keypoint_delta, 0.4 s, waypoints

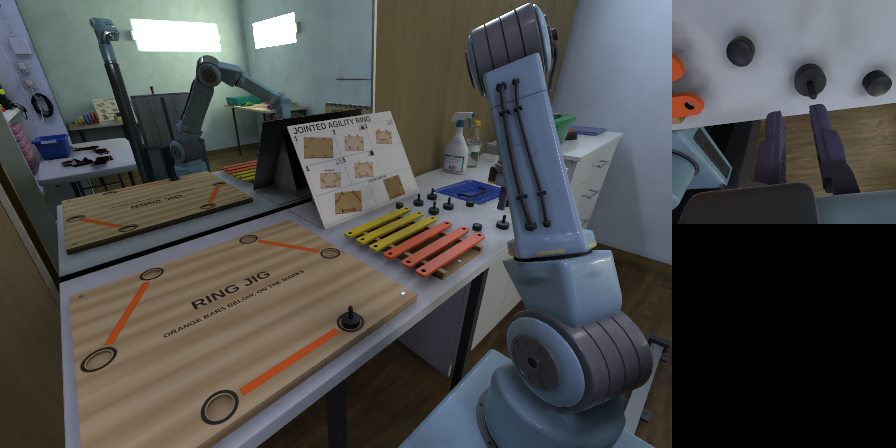R 419 324 741, -1 100 -1, 74 1 67, 19. Base. Camera 399, -1 44 90, 100 3 0

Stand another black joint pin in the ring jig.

R517506513501501503501500502 B500500500
